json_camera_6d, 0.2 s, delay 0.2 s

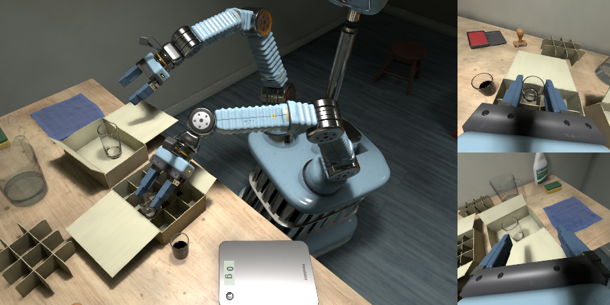R -298 -185 1097, -78 63 6, -47 -63 62, 93. L -193 110 885, -56 82 -13, -77 -46 43, 44. Camera 813, 3 -70 -71
{"right": {"position": [-0.298, -0.185, 1.097], "rotation": [-0.423, -0.453, -0.785, -0.467, -0.634, 0.617], "gripper": 0.093}, "left": {"position": [-0.193, 0.110, 0.885], "rotation": [-0.294, -0.346, -0.891, -0.771, -0.465, 0.435], "gripper": 0.044}}

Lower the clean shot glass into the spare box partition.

{"right": {"position": [-0.298, -0.185, 1.097], "rotation": [-0.423, -0.453, -0.785, -0.467, -0.634, 0.617], "gripper": 0.093}, "left": {"position": [-0.194, 0.128, 0.904], "rotation": [-0.295, -0.345, -0.891, -0.771, -0.465, 0.435], "gripper": 0.042}}
